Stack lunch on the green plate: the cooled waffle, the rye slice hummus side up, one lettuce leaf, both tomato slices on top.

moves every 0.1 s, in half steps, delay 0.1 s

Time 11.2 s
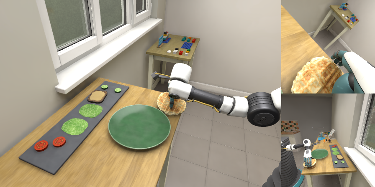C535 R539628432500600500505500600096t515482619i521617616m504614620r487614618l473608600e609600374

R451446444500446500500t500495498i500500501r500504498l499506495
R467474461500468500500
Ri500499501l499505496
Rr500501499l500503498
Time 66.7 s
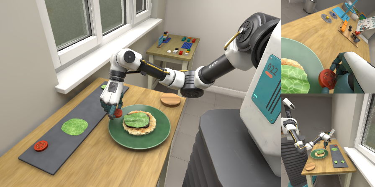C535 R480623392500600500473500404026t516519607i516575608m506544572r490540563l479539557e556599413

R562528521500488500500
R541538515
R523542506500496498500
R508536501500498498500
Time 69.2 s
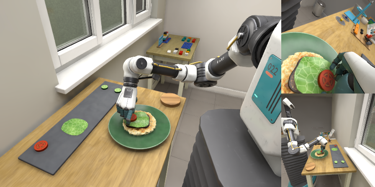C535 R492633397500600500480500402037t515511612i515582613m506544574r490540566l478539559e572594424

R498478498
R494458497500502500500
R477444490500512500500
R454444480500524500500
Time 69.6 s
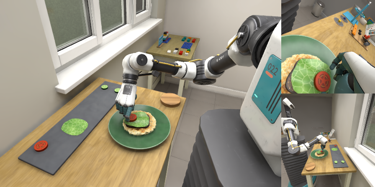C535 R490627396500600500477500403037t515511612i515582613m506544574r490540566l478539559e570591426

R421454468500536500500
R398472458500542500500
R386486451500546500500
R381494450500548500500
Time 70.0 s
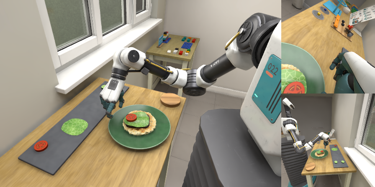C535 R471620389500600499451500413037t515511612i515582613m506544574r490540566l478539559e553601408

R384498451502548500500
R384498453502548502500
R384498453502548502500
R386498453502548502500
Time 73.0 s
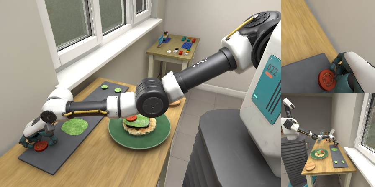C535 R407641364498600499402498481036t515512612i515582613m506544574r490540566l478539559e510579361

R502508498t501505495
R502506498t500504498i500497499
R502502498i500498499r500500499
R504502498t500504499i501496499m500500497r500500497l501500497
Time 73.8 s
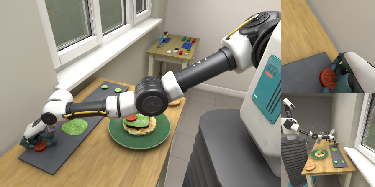C535 R407643364498600499402498481025t516519606i516575607m506544570r490540562l479539556e509578361

R504492498m500500497r500500497l500501498
R504476498m500500497l501501498
R506454500502496500500m500500497r500501498l500501498
R510432501502490500500i500498500m500500499l500501500
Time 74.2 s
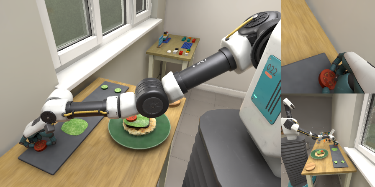C535 R408639365498600500402498481024t516519606i516574608m506544566r490540559l479540553e510580361

R527424506500482500500t500502500m500500501r500501501l500500501
R549430514500476500500i500499500m500500503l500499502
R570444520500472500500t500501500m500500503r500500503l500499502
R588462525500470498500m500500503l500499502
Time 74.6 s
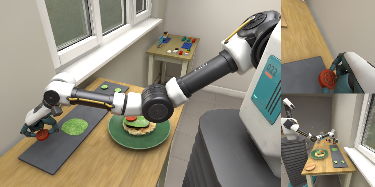C535 R414626367498600500405498468025t516520607i516575608m506544568r490541560l479540555e514586363

R601478532500468498500m500500503r500500503l501500502
R605490533500468498500i500499499
R607496533500468498500m500500502l500500502
R607498531500468498500t501501500
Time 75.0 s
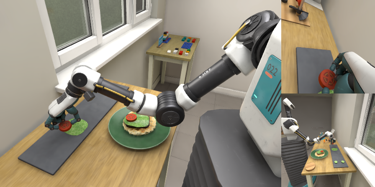C535 R437623374498600500416498446025t516519607i516575608m506544571r491541563l479540557e530601374

R607498531500468498500r500500501
R607498531500468498500i500498500
R607498533500468498500
R605498533498468498500t500502499m500500499r500500499l501500499
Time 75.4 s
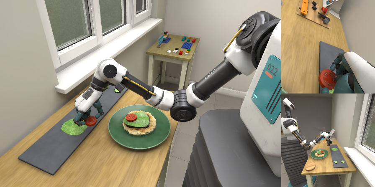C535 R459623381498600500430499428026t516519607i516575608m506544572r491541564l478540558e546607390

R607498535498468498500
R605498533500468498500
R605498533500468498500t500501500
R601500530500470498500m500500501
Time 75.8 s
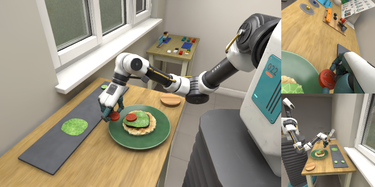C535 R480623388499600501449500414025t516519606i516575608m506544571r491541563l479539557e566600415

R595504528498472498500r499500501l500500501
R587512527498474498500
R578520524498476498500i500499500
R558534517500482498500
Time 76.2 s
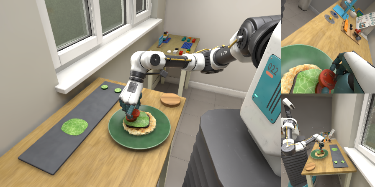C535 R499625394499600500466500406025t516519607i516575608m506544572r490541564l479539558e581576438

R535542509500488498500
R514540503m500500501
R504532500
R498518498
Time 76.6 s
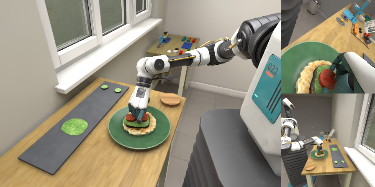C535 R504634396500600500471500404025t516519607i516575608m506544573r490541564l479540558e585577437

hold
hold
hold
R500492498r500500501
R500486498t500499501i500501501l500500501
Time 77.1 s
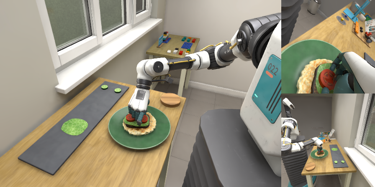C535 R504635396500600500471500404026t516519607i516575608m506544573r490541564l479540558e585578437

Rt499496504i499504503m500500501
Rt499493505i499506505r500499501
Ri499506504m500500501
Rt499496502
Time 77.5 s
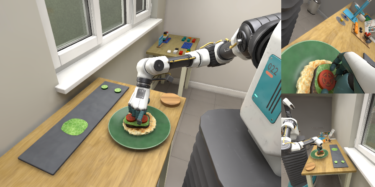C535 R504633396500600500471500404033t516514611i515580612m506544574r490540565l478539559e585576438

hold
hold
R498482498
R498464498
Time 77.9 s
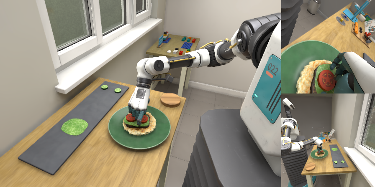C535 R504632396500600500471500404037t515511612i515583613m506544574r490540566l478539559e584575439

R494448500
R490438501500498500500
R482430503
R474426506
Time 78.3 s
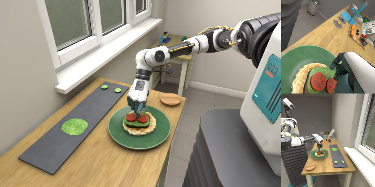C535 R502620397500600500472500404037t515511612i515583613m506544574r490540566l478539559e580557446

R469432509
R469442509
R472452506
R478462506
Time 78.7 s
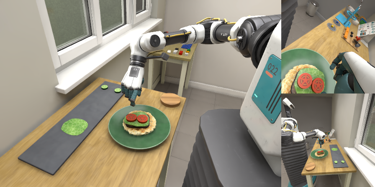C535 R496608399500600500472500404037t515511612i515583613m506544574r490540566l478539559e576555447

R486478501
hold
hold
hold
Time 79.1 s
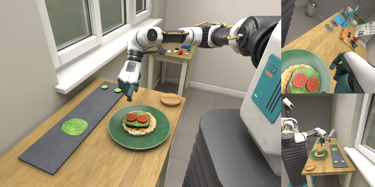C535 R494606399500600500472500404037t515511612i515583613m506544574r490540566l478539559e574558446

hold
R500498498
hold
hold
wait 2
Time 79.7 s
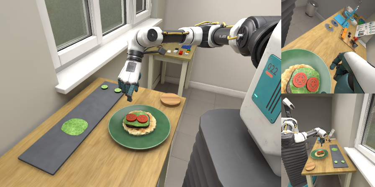C535 R494606399500600500472500404037t515511612i515583613m506544574r490540566l478539559e574558446

hold
hold
hold
hold
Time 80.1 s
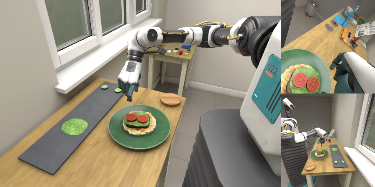C535 R494606399500600500472500404037t515511612i515583613m506544574r490540566l478539559e574558446

hold
hold
hold
hold
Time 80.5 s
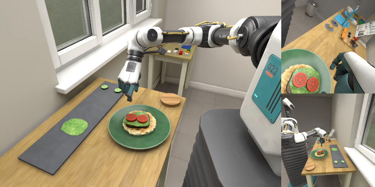C535 R494606399500600500472500404037t515511612i515583613m506544574r490540566l478539559e574558446

done
